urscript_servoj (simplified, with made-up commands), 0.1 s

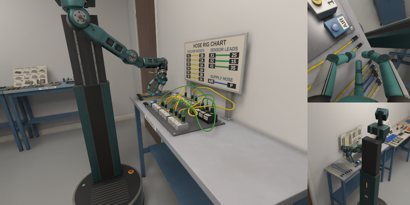R joints -103 47 38 -31 -106 -122, 19 400 953, 0 -62 -78, -86 -40 31, 18, tips 0 -17 153, 15 9 152, -15 9 152. Torso joints 789. Base. Camera 1078 65 1230, -91 30 -30, 33 94 -6
servoj([-1.8050, 0.8130, 0.6694, -0.5356, -1.8476, -2.1233])
rq_move(223)
set_thumb([0.000, -0.017, 0.153])
set_index([0.015, 0.009, 0.152])
set_middle([-0.015, 0.009, 0.152])
set_torso([0.789])
set_base([0.000, 0.000, 0.0000])

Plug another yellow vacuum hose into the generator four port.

servoj([-1.8052, 0.8245, 0.6105, -0.5293, -1.8010, -2.0960])
rq_move(224)
set_thumb([0.000, -0.018, 0.152])
set_index([0.015, 0.008, 0.152])
set_base([0.000, 0.000, 0.0002])
